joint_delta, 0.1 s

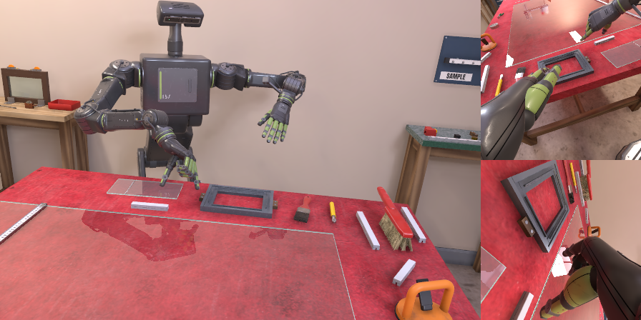R joints 66 25 -63 80 49 -54 -29, 654 -77 76, 54 -21 -81, 37 93 0, 65, tips 15 -8 124, 15 101 125, 6 44 74, -10 40 66, -22 40 59. L joints 61 82 -56 114 104 -56 16, 420 275 153, -15 -39 -91, -94 34 1, 29, tips 55 -104 75, 27 -143 97, 5 -153 102, -18 -145 97, -40 -124 84. Torso joints 350. Base. Camera 1795 -270 593, -89 30 -35, 29 95 7

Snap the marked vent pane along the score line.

R501498499496501501498499t500501500i500500500m500500500r500500500l500500500 L500498500497500499498500t500500500i500499500r499500500l500500500 B473458501
